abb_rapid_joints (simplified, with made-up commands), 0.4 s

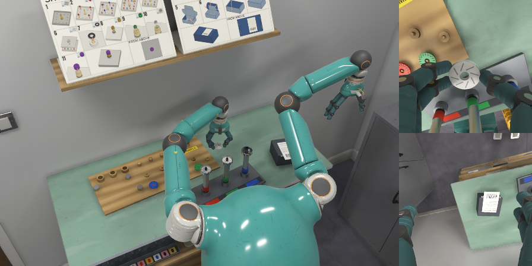R joints 133 23 78 88 61 115 -4, 341 -490 405, 0 0 -100, 0 100 0, 126, tips 0 -75 146, 12 74 147, -12 74 147. L joints 111 22 -75 56 -85 91 -45, 560 -42 138, 0 0 -100, -23 -97 0, 34, tips 0 26 145, 12 -26 146, -12 -25 146. Torso joints 450. Base. Camera -671 374 1376, 72 -19 -67, -26 -96 -1
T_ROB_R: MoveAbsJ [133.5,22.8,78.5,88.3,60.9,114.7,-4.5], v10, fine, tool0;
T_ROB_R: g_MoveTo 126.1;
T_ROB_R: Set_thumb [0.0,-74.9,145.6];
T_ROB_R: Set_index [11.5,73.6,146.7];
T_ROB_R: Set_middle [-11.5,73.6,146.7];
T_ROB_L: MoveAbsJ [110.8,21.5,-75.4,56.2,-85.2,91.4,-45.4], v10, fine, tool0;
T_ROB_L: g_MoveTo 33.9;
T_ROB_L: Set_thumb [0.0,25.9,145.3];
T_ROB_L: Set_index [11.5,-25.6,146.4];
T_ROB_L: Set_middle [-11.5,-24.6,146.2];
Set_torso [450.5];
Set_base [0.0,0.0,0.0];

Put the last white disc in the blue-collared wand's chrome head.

T_ROB_L: MoveAbsJ [117.9,18.6,-72.2,60.4,-81.1,96.6,-35.9], v300, fine, tool0;
T_ROB_L: g_MoveTo 19.5;
T_ROB_L: Set_thumb [0.0,17.4,142.8];
T_ROB_L: Set_index [11.5,-19.6,144.9];
T_ROB_L: Set_middle [-11.5,-18.6,144.8];
